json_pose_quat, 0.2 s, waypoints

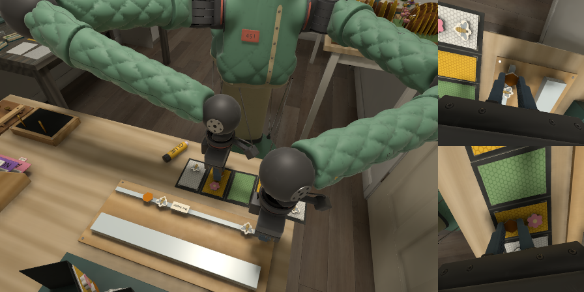R 668 -146 17, 0 0 -100, 96 -27 0, 23. L 846 -40 45, 0 0 -100, 96 -29 0, 23. Camera 1097 -152 585, -68 0 -73, -2 100 3
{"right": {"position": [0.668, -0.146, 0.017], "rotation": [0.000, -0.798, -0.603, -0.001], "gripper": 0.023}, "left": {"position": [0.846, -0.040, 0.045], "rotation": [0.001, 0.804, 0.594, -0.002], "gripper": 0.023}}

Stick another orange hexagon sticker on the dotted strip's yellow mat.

{"right": {"position": [0.667, -0.147, 0.013], "gripper": 0.012}, "left": {"position": [0.845, -0.040, 0.046], "gripper": 0.012}}
